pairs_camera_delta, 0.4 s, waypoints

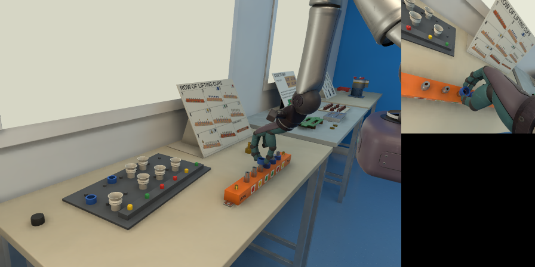R 197 79 933, -6 95 29, -59 -27 76, 19, tips 15 29 124, 24 63 125, 7 62 125, -10 42 56, -22 42 51. Base. Camera 418, 6 -95 -29

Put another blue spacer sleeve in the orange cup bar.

position x=+0 y=+11 z=+4 rotation rx=+0.1 ry=+0.0 rz=+0.0 grip=-15 thumb thumb_x=+1 thumb_y=+14 thumb_z=-4 index index_x=-1 index_y=-6 index_z=-2 middle middle_x=+0 middle_y=-7 middle_z=-3 ring ring_x=+0 ring_y=+1 ring_z=+0 little little_x=+0 little_y=+0 little_z=+0
